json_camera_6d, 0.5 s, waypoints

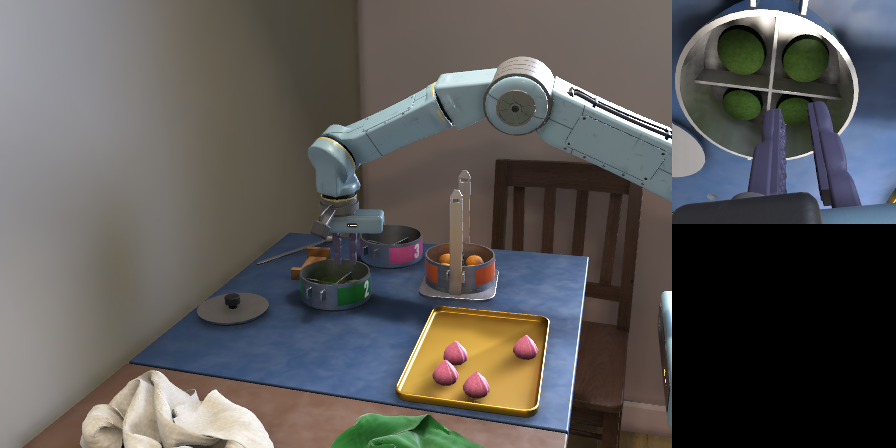R 10 60 1349, 4 94 34, 99 1 -16, 15. Camera 566, -4 -95 -32
{"arm": {"position": [0.010, 0.060, 1.349], "rotation": [0.151, -0.339, 0.929, 0.988, 0.014, -0.155], "gripper": 0.015}}

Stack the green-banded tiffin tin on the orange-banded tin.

{"arm": {"position": [0.046, 0.075, 1.325], "rotation": [0.483, -0.294, 0.825, 0.875, 0.120, -0.469], "gripper": 0.015}}
